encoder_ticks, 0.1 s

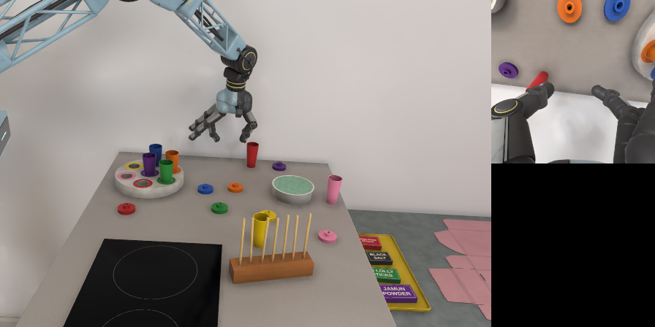R joints -1 53 30 80 -19 49 -141, 805 308 135, 0 17 -98, -99 13 2, 64, tips 0 -45 176, 30 124 157, 0 42 178, -30 122 159. Torso joints 662. Camera 452 -1009 687, 27 86 -43, 96 -27 7
2033,2647,2386,2963,1836,2602,446,64,0,-45,176,30,124,157,0,42,178,-30,122,159,662

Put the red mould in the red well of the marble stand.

1993,2705,2371,2840,1821,2656,450,64,0,-45,176,30,124,157,0,43,178,-30,125,156,662
